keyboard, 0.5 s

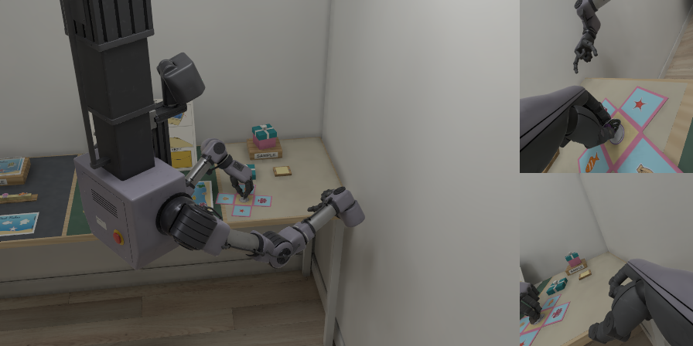R 206 1304 1799, -73 53 43, 47 -8 88, 63, tips 15 5 124, 22 42 64, 5 125 121, -11 38 58, -27 36 55. L -59 1360 1929, 12 99 8, -93 9 34, 0, tips 15 -42 124, 21 -55 125, 5 -50 125, -12 -43 56, -28 -40 50. Base. Camera 2187, 0 55 84, 100 0 0

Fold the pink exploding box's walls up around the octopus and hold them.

L> d21 r28 s6 k2 e6 l12 thumb 0 4 2 index 0 -3 1 middle 0 -2 1
